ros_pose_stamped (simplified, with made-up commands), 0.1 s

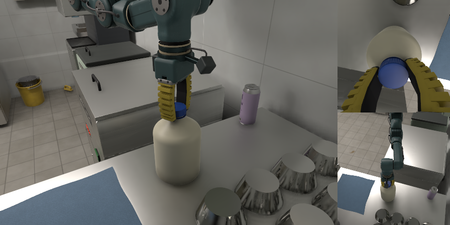R 485 111 177, -1 1 -100, 52 -85 -1, 39. Base. Camera 903 -94 439, -79 36 -49, 43 90 -3
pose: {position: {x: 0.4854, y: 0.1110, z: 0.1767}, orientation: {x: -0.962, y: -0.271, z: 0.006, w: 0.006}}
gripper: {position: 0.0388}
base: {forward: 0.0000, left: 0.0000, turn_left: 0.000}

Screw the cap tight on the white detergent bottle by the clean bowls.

pose: {position: {x: 0.4776, y: 0.1096, z: 0.1657}, orientation: {x: -0.962, y: -0.271, z: 0.019, w: 0.007}}
gripper: {position: 0.0292}
base: {forward: 0.0000, left: -0.0002, turn_left: 0.000}
